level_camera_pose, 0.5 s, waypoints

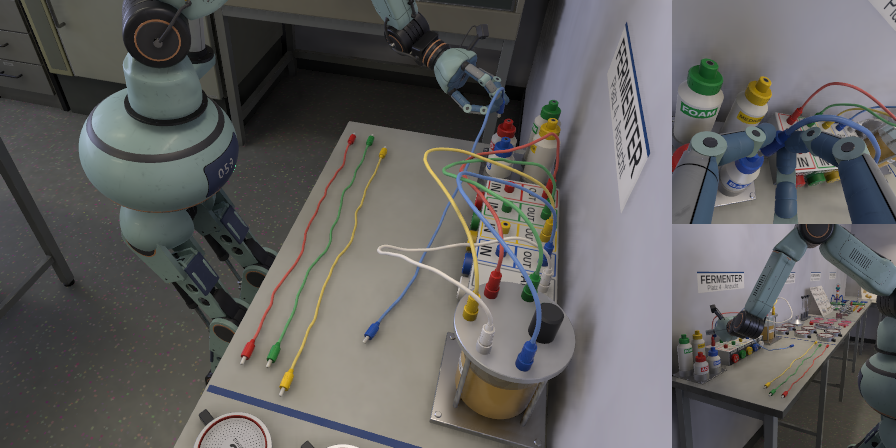R 319 571 949, 69 28 -67, -69 -4 -72, 6, tips 0 -16 146, 5 6 142, -7 6 143. Base. Camera 756, -1 69 72, 100 1 0
R580643487569528433431496428006t500500500i500500500m500500500 B500500500

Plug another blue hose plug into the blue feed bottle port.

R585649482566523428428490431006t500522488i483487487m518487486
